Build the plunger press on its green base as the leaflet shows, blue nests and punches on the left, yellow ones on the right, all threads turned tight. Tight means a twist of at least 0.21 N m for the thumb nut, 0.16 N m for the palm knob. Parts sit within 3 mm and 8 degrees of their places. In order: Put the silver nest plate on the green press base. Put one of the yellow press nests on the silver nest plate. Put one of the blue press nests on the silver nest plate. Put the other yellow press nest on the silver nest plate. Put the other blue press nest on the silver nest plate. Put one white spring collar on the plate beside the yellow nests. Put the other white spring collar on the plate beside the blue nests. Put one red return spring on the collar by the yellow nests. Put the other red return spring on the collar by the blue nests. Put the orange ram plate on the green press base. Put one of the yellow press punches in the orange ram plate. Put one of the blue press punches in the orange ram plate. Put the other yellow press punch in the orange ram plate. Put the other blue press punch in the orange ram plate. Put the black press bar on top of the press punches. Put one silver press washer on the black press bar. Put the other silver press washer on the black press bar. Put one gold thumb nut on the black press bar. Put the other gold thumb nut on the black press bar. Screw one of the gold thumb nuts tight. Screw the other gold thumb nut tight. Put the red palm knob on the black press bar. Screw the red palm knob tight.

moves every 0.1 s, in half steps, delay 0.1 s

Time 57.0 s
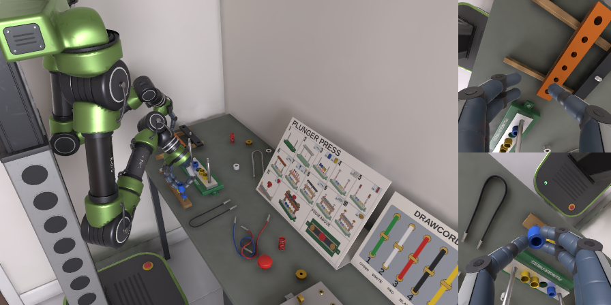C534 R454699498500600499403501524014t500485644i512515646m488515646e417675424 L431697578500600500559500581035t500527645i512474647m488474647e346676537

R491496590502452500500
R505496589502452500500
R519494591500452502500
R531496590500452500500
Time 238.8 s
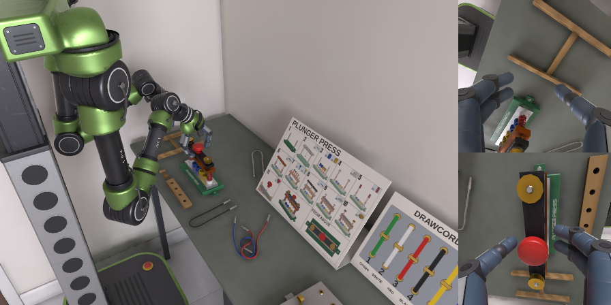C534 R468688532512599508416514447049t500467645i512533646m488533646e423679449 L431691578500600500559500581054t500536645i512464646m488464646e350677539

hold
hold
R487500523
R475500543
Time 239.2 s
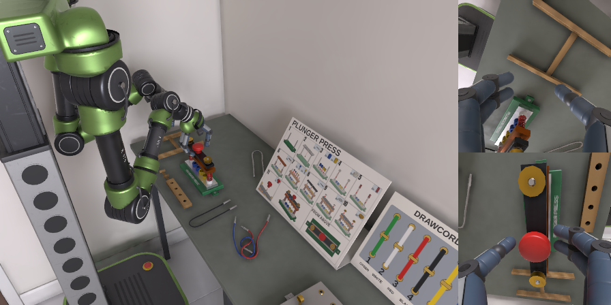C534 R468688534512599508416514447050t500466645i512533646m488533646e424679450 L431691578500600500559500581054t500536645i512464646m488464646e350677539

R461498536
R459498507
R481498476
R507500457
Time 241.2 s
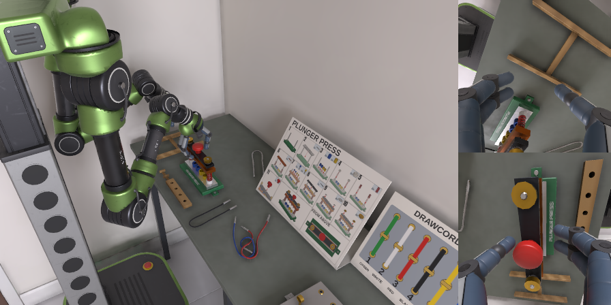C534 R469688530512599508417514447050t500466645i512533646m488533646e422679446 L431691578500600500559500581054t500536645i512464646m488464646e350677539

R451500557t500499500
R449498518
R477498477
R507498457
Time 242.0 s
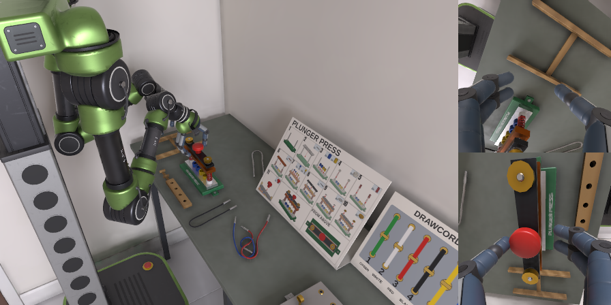C534 R466688532512599508417514446055t500461646i512533646m488533646e423679447 L431691579500600500558500581054t500536645i512464646m488464646e350677539

R509498543
R475498574t500501500
R451498557t500499500
R449498518
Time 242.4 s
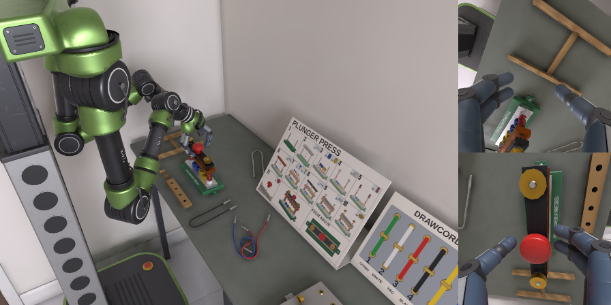C534 R468688535512599508416514447049t500467646i512533646m488533646e424679451 L431691578500600500559500581054t500536645i512464646m488464646e350677539

R477498477
R507500457
R525498445
R529502441
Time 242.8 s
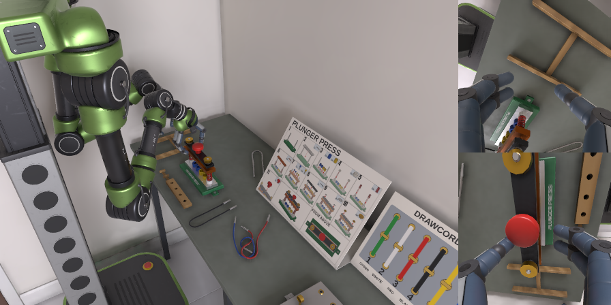C534 R463688536512599508417515447053t500463646i512533646m488533646e424679450 L431691578500600500558500581054t500536645i512464646m488464646e350677539

R527500459t500506499
R526500487t500507499
R516498516t500505499
R505500529t500501500
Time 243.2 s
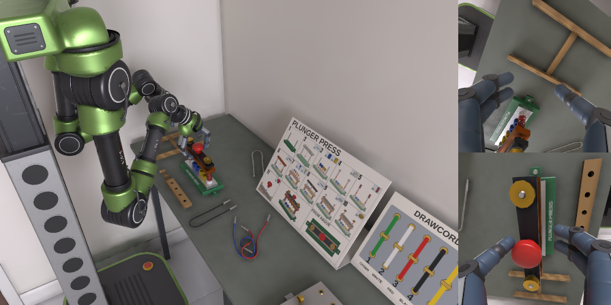C534 R468688529512599508417514447050t500466645i512533646m488533646e422679446 L431691578500600500559500581054t500536645i512464646m488464646e350677539

R497500524t500499500
hold
hold
hold
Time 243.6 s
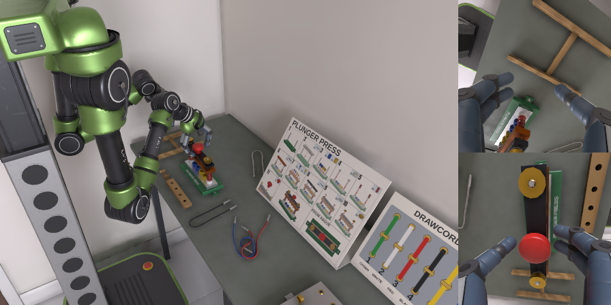C534 R468688534512599508416514447050t500466645i512533646m488533646e424679450 L431691578500600500559500581054t500536645i512464646m488464646e350677539

R498492502497482512500
R499486508493466521500t500504500i500497500m500497500
R501488512490452531500t500501500i500499500m500498500
R501494512490450531500t500506500i500495500m500495500
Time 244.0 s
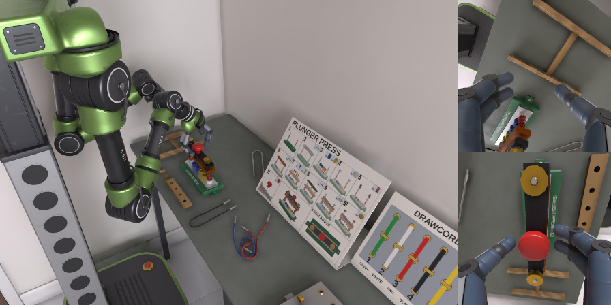C534 R468687534508599507419511443050t500466645i512533646m488533646e424679452 L431691578500600500559500581054t500536645i512464646m488464646e350677539

R499498506493462523500t500499500i500500501m500500501
hold
Ri500501500m500501500
hold
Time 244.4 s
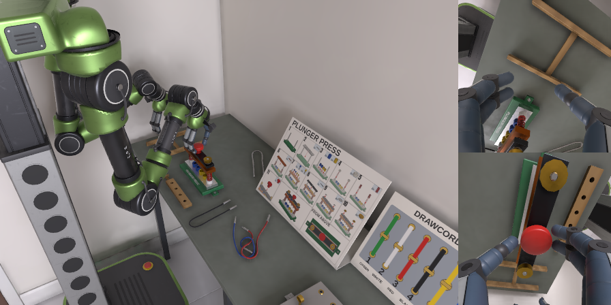C534 R468686536491600502436495423046t500468645i512531647m488531647e428679458 L431691578500600500559500581054t500536645i512464646m488464646e350677539

hold
R500500500
Rt500508500i500492500m500492500
Rt500503500i500498500m500498500
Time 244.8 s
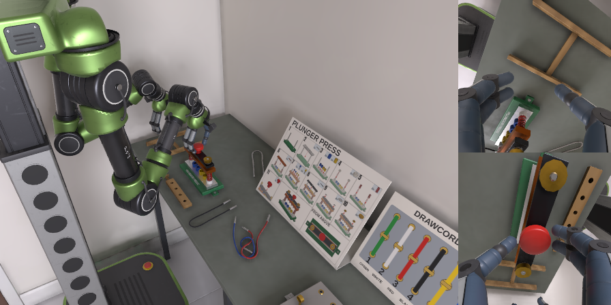C534 R468686535490600502436495423047t500467645i512531647m488531647e428679458 L431691578500600500559500581054t500536645i512464646m488464646e350677539

Rt500512497i500490498m500490498
Rt500504500i500495500m500499500
Rt500500501i500499500m500501500
Rt500509498i500493498m500492498
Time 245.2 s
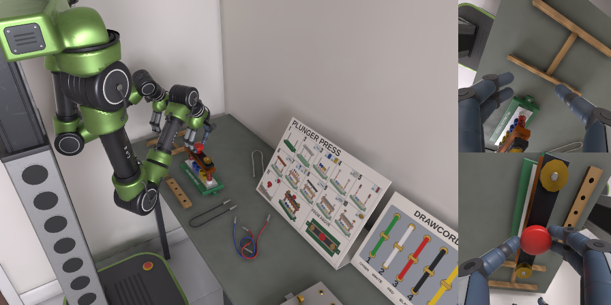C534 R468686536490600502436495423036t500473645i512526647m488527646e428679458 L431691578500600500559500581054t500536645i512464646m488464646e350677539

Rt500521492i500483495m500482495
Rt500522491i500482494m500482494
Rt500520493m500483495
R498500498t500520493m500483495
R498500500500502500500i500482495m500482495
R498500500500506502500t500521492i500481494
R498500498500520502500t500522492m500481495
R498500498500544500500t500523491i500480494m500480494
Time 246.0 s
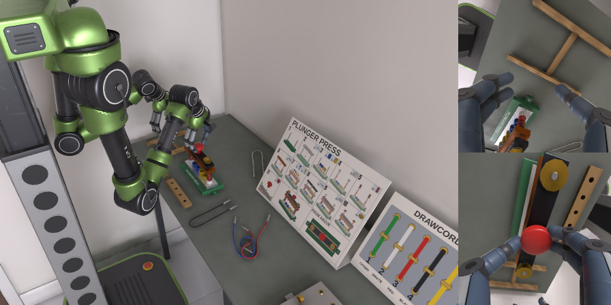C534 R468687536490600502436495423032t500476644i512525646m488525646e428679459 L431691578500600500559500581054t500536645i512464646m488464646e350677539

R496500498500566500500t500526489i500477492m500478492
R496500498500580498500t500527488m500476492
R496500498500584500500m500477492
R496500498500586500500i500477492
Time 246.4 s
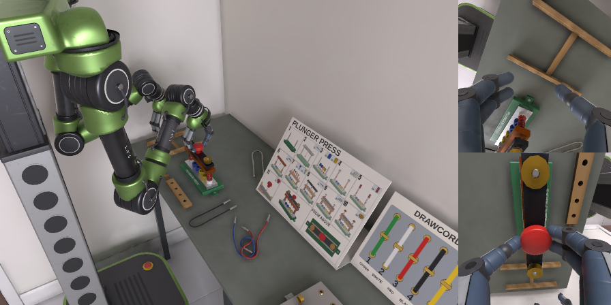C534 R468687535490599504415494447031t500476644i512524646m488524646e428678459 L431691578500600500559500581054t500536645i512464646m488464646e350677539

R496500500500586500500
R496500502500588500500
R495500507500574498500t500527488i500482493m500474491
R497500510502548498500i500483493m500475491
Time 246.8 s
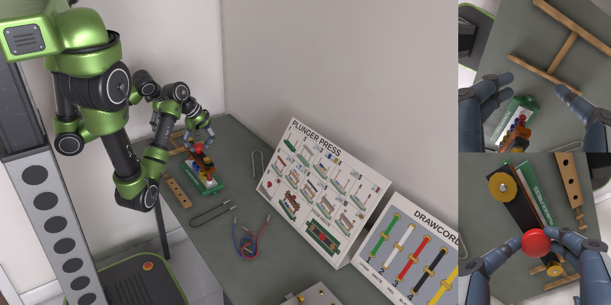C534 R468687534494599508401494491029t500477644i512519645m488526646e428678462 L431691578500600500559500581054t500536645i512464646m488464646e350677539

R498500514
hold
hold
R500500516500506500500
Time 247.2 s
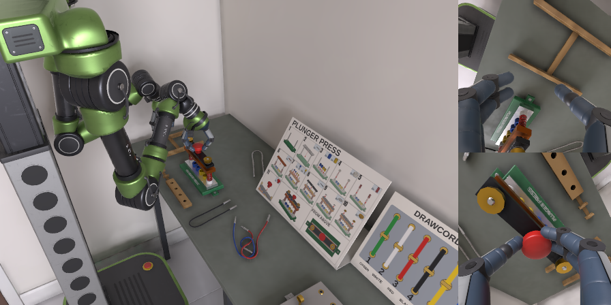C534 R468687533496599509401495510027t500477643i512516644m488527646e428678463 L431691578500600501559500581054t500536645i512464646m488464646e350677539

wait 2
Rt500520493i500489496m500480495
Rt500507498i500496499m500493499
Rt500499500i500501500m500501500
Rt500498500i500502500m500502500
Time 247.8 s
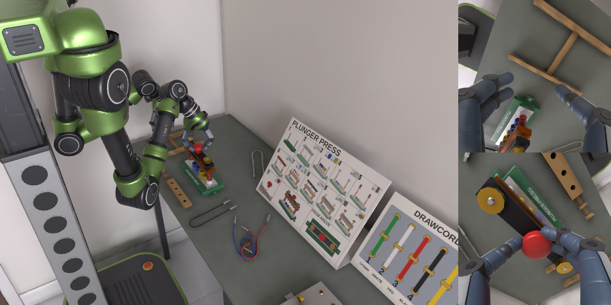C534 R468687533496600509401495510028t500477643i512516645m488527647e429678463 L431691578500600501559500581054t500536645i512464646m488464646e350677539

Rt500497500i500504500m500503500
Rt500496500i500505500m500504500
Rt500486501i500522502m500511500
Rt500486502i500529502
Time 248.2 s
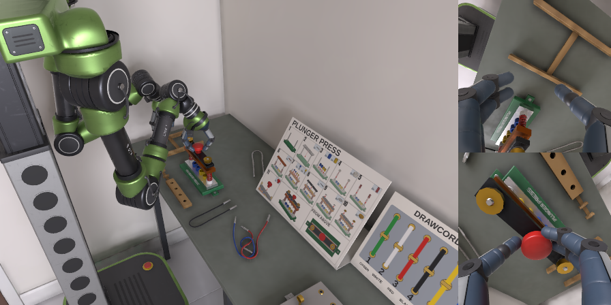C534 R468687533496600508401495511034t500473644i512517644m488531647e429678464 L431691578500600501559500581054t500536645i512464646m488464646e350677539

R499498512i500529501
Rt500495501i500511500
Ri500499500
hold
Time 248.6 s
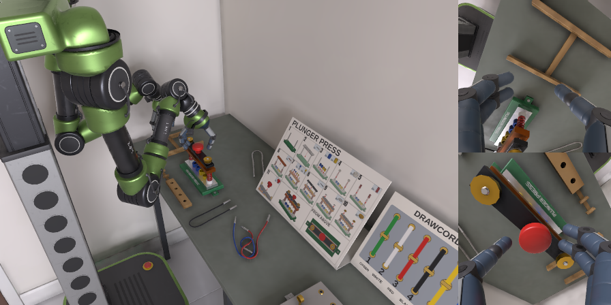C534 R468687536496600509401495512065t500460645i512545646m488540647e429678465 L431691579500600500558500581054t500536645i512464646m488464646e350677539

Rt500499500
Ri500498501
hold
R498494498500492500500
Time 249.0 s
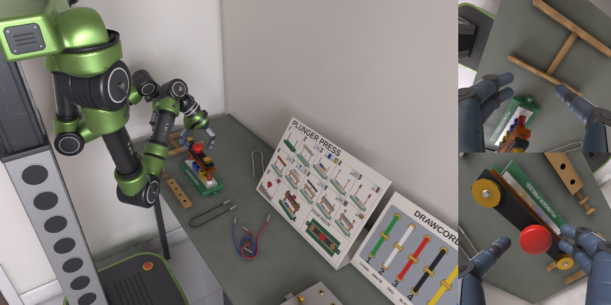C534 R468687535496599509401495512065t500459646i512542646m488540647e429678465 L431691578500600500559500581054t500536645i512464646m488464646e350677539

R498488498498484498500i500499500
R498480498496474498500
R498476498493466495500
R500472496493460495500
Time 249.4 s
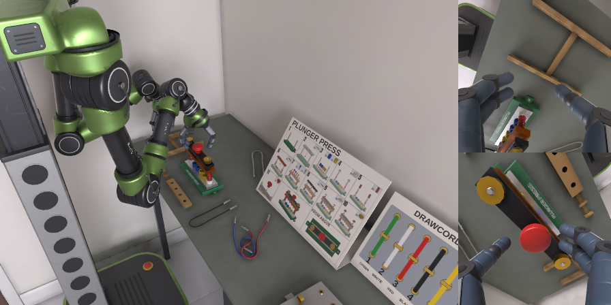C534 R468685535496600508400496505065t500459646i512541647m488540647e429678465 L431691578500600500559500581054t500536645i512464646m488464646e350677539

R503470492493456493500
R509468479493458493500
R517468462493462493500
R530476435
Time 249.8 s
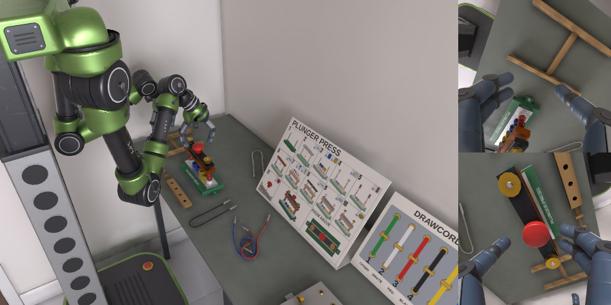C534 R468681534498600503402499481065t500459646i512541647m488540647e429678465 L431691578500600500559500581054t500536645i512464646m488464646e350677539

R541484412496492498500
R549492397498504500500
R551494393500510500500
R551494393500512500500
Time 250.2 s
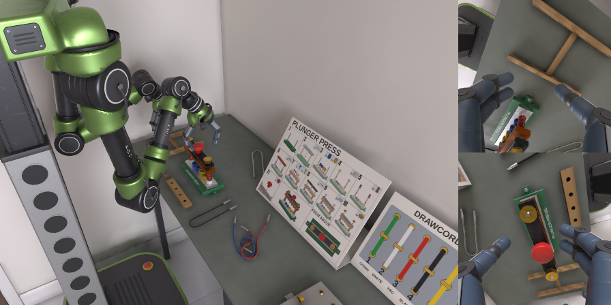C534 R475677522500600500404500472065t500459646i512541647m488540647e429678459 L431691578500600500559500581054t500536645i512464646m488464646e350677539

R549494397500512498500
R541496414
R530496433498506498500
R517498460498504500500
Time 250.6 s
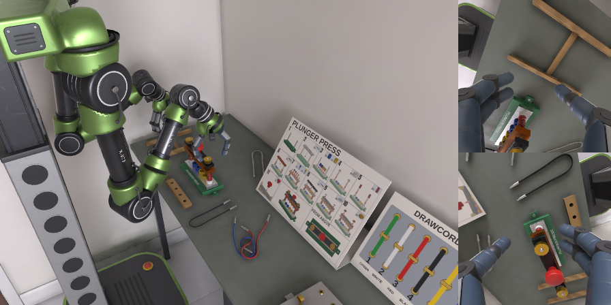C534 R483677505500600501402500478065t500459646i512541647m488540647e426679452 L431691578500600500559500581054t500536645i512464646m488464646e350677539

hold
hold
hold
hold
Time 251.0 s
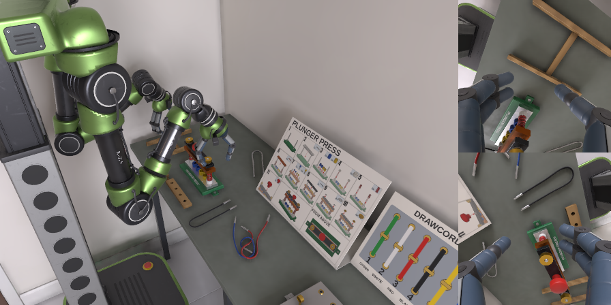C534 R486676500499600500402500480065t500459646i512541647m488540647e425679451 L431691578500600500559500581054t500536645i512464646m488464646e350677539

hold
hold
hold
hold
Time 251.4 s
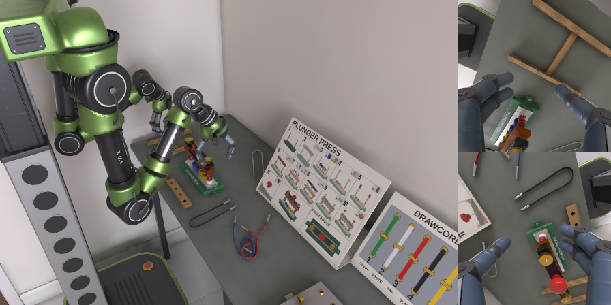C534 R486676500500600500402500480065t500459646i512541647m488540647e425679451 L431691578500600500559500581054t500536645i512464646m488464646e350677539

hold
hold
hold
hold
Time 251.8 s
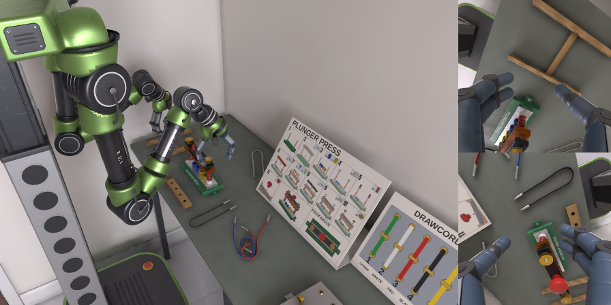C534 R486676500500600500402500480065t500459646i512541647m488540647e425679451 L431691578500600500559500581054t500536645i512464646m488464646e350677539

done
